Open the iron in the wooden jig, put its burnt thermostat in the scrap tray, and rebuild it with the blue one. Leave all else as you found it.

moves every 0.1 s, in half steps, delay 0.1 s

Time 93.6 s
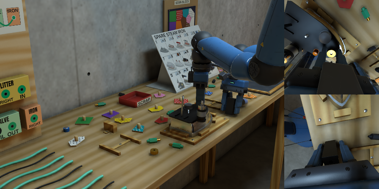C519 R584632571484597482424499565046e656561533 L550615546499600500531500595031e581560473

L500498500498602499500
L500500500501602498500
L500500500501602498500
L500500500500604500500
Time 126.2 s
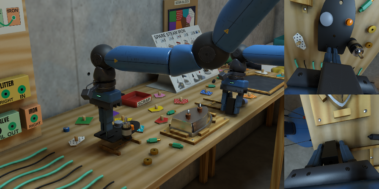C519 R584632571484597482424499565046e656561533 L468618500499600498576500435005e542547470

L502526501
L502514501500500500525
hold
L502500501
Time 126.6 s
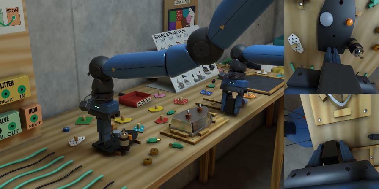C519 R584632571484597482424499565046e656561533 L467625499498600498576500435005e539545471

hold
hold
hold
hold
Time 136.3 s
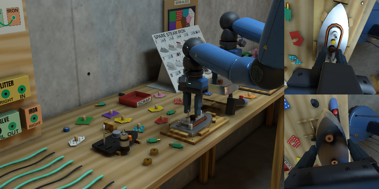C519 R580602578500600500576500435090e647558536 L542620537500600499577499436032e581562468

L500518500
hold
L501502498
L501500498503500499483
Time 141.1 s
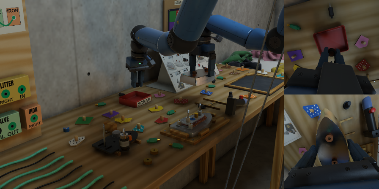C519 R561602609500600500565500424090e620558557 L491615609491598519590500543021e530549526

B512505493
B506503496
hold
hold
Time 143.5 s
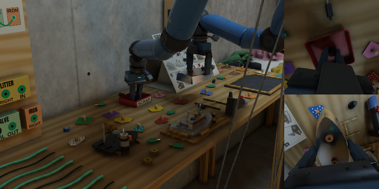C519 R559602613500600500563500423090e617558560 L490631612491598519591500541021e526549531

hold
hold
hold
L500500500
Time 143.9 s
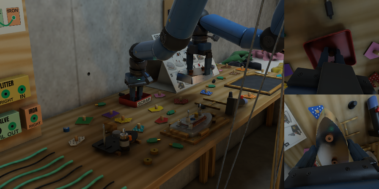C519 R559602613500600500563500423090e617558560 L490633612491598519591500541028e526548532

hold
hold
hold
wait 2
L501498498
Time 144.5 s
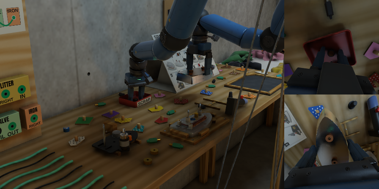C519 R559602613500600500563500423090e617558560 L490633612491598519591500541038e526548532

hold
hold
L501490498
L501476498
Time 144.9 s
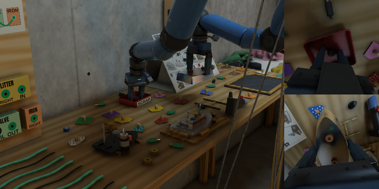C519 R559602613500600500563500423090e617558560 L490633611491598519591500541038e526549532

L499464497
L498456495500498500500
L489458486501490498500
L477466472500484496508
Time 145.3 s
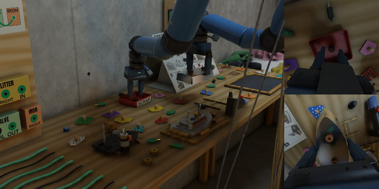C519 R559602613500600500563500423090e617558560 L489624611491598519591500542038e527551529

L459480454499474493500
L446490439497464492500
L438498427498456490500
L434498423498454490500
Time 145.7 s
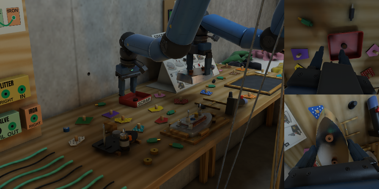C519 R559602613500600500563500423090e617558560 L479620600493598516579496562046e525553523

L433500420495454491500
L432500422495454491500
L432500422497454492500
L432500422496452494500
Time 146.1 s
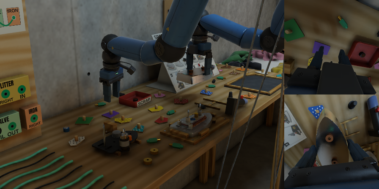C519 R559602613500600500563500423090e617558560 L464621582495599512552493585046e520554517

L432500422496452494500
L434498423494454493500
L432498422494454493500
L432498422495454496500
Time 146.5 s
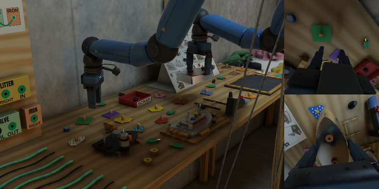C519 R559602613500600500563500423090e617558560 L449621565497600507518494598046e514554513

L434500421495452496500
L434498423495454496500
L439498429495458498500
L449498438495464498500
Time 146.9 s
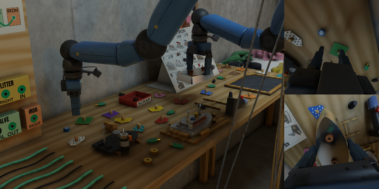C519 R559602613500600500563500423090e617558560 L434621548499600503482497598046e505550509

L463500455495474498500
L475500472496484500500
L489498486499492502500
hold
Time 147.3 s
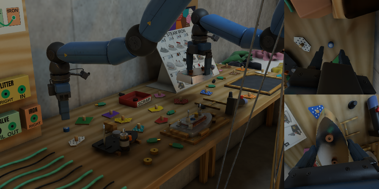C519 R558602613500600500563500423090e617558560 L427621540500600500465500594046e498547508

L502498501500500500500
hold
L500500500500500500496
L502508501
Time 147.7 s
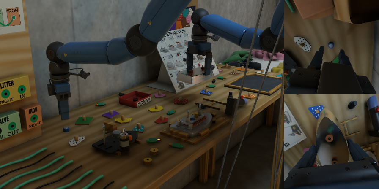C519 R559602613500600500563500423090e617558560 L427621540500600500464500593046e498547508

L504516500
L505528498
L505540498
L504544500
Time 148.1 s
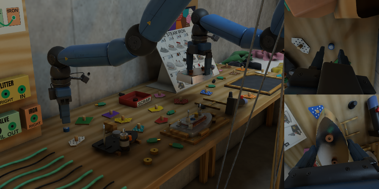C519 R559602613500600500563500423090e617558560 L427626540500600500464500593042e498547508

L502540501
L500530500
L500518500
L501508498
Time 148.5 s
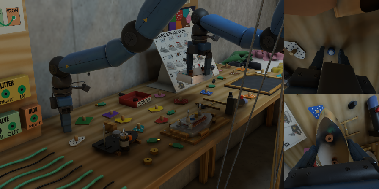C519 R559602613500600500563500423090e617558560 L428634540500600500464500593042e495544509

hold
hold
L502500501500500500473
hold
hold
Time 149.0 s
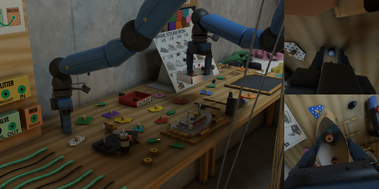C519 R559602613500600500563500423090e617558560 L428634540500600500464500593042e494544509

hold
hold
hold
hold
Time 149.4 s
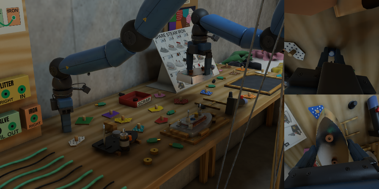C519 R559602613500600500563500423090e617558560 L428635540500600500464500593021e494544509

hold
L501498498500500500493
L501498498500500500504
L500500500
L500500500
hold
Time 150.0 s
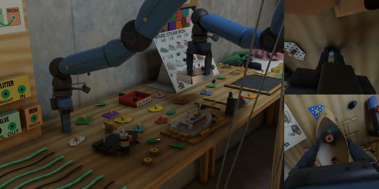C519 R559602613500600500563500423090e617558560 L428634540500600500464500593021e494544509

hold
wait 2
L500488500
L502476501500502500500
L510464502500510500500
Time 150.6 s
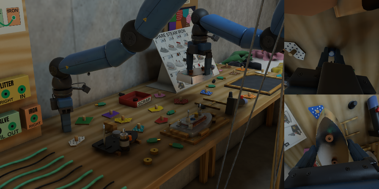C519 R559602613500600500563500423090e617558560 L428633540500600500464500593021e495544509

L522456510500520500500
L546458520500540500500
L566466529500560500500
L584476537500576500500
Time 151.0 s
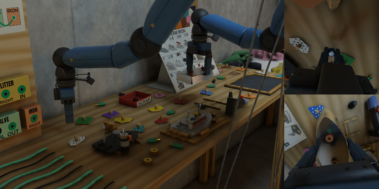C519 R558602613500600500563500423090e617558560 L433625542500600500481500598021e503550507

L594480544501586498500
L598484545499592497500
L596484545500592500500
L598486545501592498500
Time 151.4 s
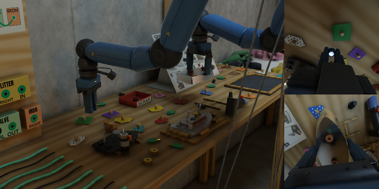C519 R559602613500600500563500423090e617558560 L452620551500600500542500591021e518557506

L598486545501590498500
L596484545501590498500
L596484545501590498500
L596484545500590500500
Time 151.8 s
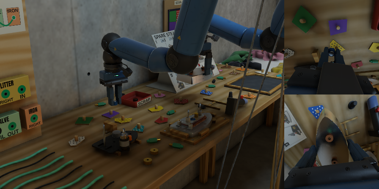C519 R559602613500600500563500423090e617558560 L474617561500600500591500542021e529560504

L596484545500590500500
L598482545501592498500
L596484545499590497500
L589486541499582497500
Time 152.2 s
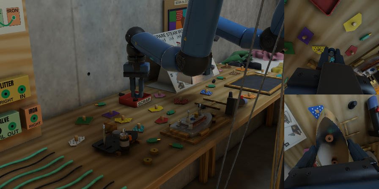C519 R559602613500600500563500423090e617558560 L495613571500600500597500474021e536562503

L577486538501572498500
L556490527501554498500
L534494517501534498500
L516496507501516498500
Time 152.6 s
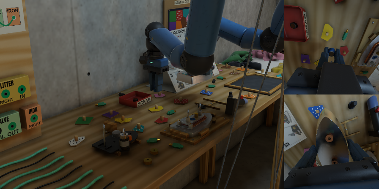C519 R559602613500600500563500423090e617558560 L512610578500600499570500428021e539562505

L504498502500504500500
hold
hold
B499500500
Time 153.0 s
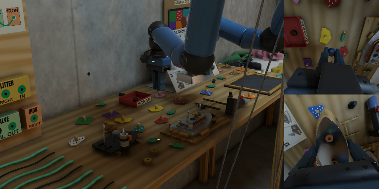C519 R559602613500600500563500423090e617558560 L514610579500600499564499423021e540561505

B493497504
B482492510
L504496495502500501500 B470486517
B461481523
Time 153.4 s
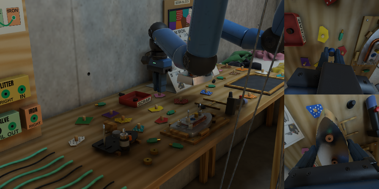C519 R559603610501600499565499424090e619558558 L516611575501600499566499425021e542561502

L511492490 B454478527
B450476529
B450476529
B454478527
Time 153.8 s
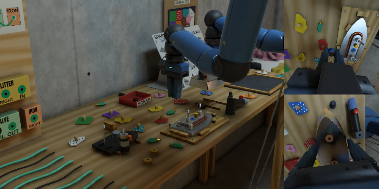C519 R571602591500600500571500430090e631558547 L530610553500600500572500430021e560562485

B460481524
B468485519
B479490513
B491496506
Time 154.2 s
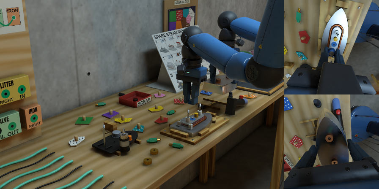C519 R579602579500600500576500435090e644558537 L541610538500600500576500435021e578562470

hold
hold
hold
hold
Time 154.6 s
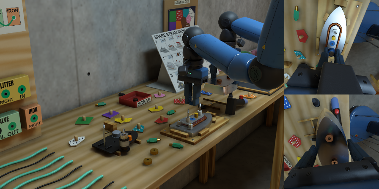C519 R579602578500600500576500435090e646558536 L541610537500600500577500436021e580562468

hold
hold
hold
hold
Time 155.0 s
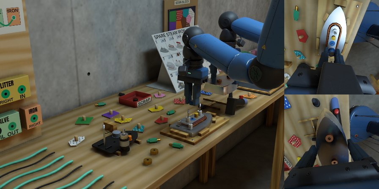C519 R580602578500600500576500435090e646558536 L542610537500600500577500436021e580562468

hold
hold
hold
hold
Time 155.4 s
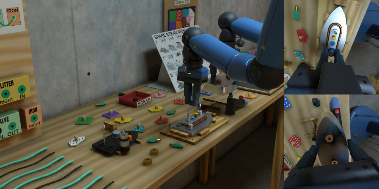C519 R579602578500600500576500435090e646558536 L541610537500600500577500436021e580562468

hold
hold
hold
L501506498
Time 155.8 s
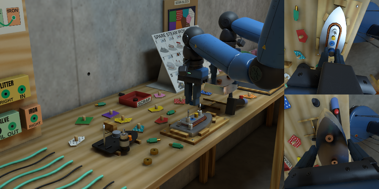C519 R579602578500600500576500435090e646558536 L542610537500600500577500436021e580562468

L501512498
L502522497
L504530498
L504534498502500501500
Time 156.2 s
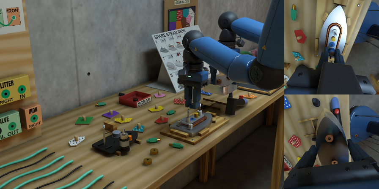C519 R579602578500600500576500435090e646558536 L542614537500600500577500436021e580562468

L501534498
L501526498
L501516498
hold
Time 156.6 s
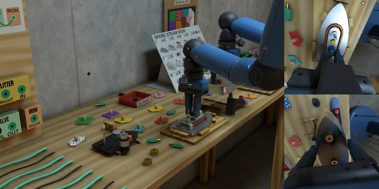C519 R579602578500600500576500435090e646558536 L542620536500600500577501436021e581562467

hold
hold
L500500500
L500504500
L500506500498500499500
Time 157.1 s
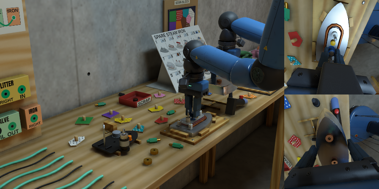C519 R579602578500600500576500435090e646558536 L542621537500600501577501436021e581562467

L500508500
L500508500
L500508500
L501508498
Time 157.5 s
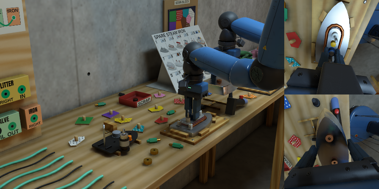C519 R579602578500600500576500435090e646558536 L542623537500600500577500436021e581562467

L500508500
L500506500
L501500498
hold
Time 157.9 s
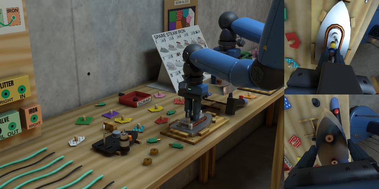C519 R579602578500600500576500435090e646558536 L542624537500600500577500436021e581562467

hold
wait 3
L500500500500500500511
hold
hold
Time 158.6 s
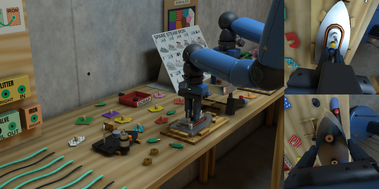C519 R579602578500600500576500435090e646558536 L542624536500600500577500436021e581562467

hold
hold
hold
L500498500
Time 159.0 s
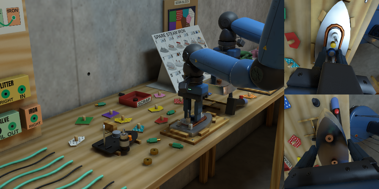C519 R579602578500600500576500435090e646558536 L542624536500600500577500436032e581562467

L500492500
L501482498
L501470498
L500460500
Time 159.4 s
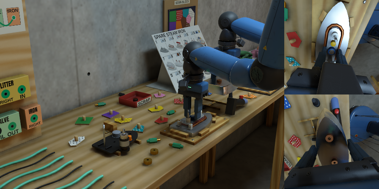C519 R579602578500600500576500435090e646558536 L542621536500600500577500436032e581562467

L502454501
L502456501
L500466500
L500476500
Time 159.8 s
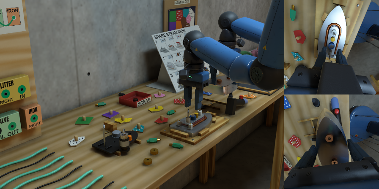C519 R579602578500600500576500435090e646558536 L542612537500600500577500436032e581562467

hold
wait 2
L500498500
L500498500500500500516
L491498496
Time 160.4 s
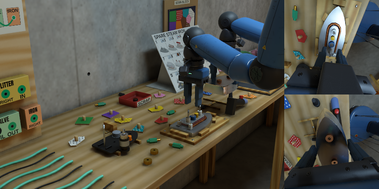C519 R579602578500600500576500435090e646558536 L542610537500600500577500436032e580562468

L477500487
R492496490 L454500476
R481492478 L434498465
R463486458 L418498457
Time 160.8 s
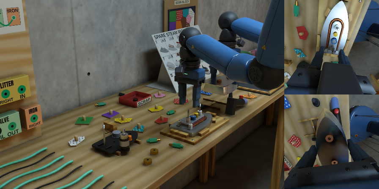C519 R579602577500600500576500435090e646558536 L537610534500600500577500436048e579562468

R445482439 L409500453
R434482426 L405500451
R429484419 L404498452
R428488417 L407498452
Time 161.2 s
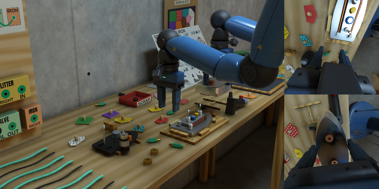C519 R568599565500600500576500435090e639556534 L517610524501600500577499436048e573560468

R428496417497498501500 L407498452
R433504424 L407498452
R441512434 L406496453502502501500
R456528451 L406496453
